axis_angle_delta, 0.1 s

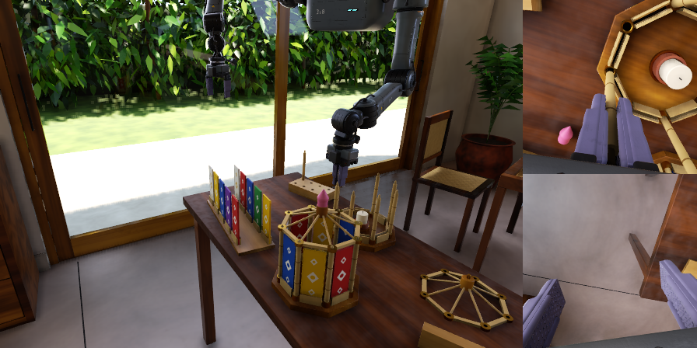R 310 -435 378, 0 0 -100, 0 100 0, 94. L 410 214 160, 0 0 -100, 26 96 0, 11. Base. Camera 1378 626 600, -74 -56 -38, -61 79 1

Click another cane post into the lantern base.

right position: 0.0 0.0 0.0
left position: -0.1 0.0 -1.4; gripper: 0.0
base: 0.0 0.0 0.0
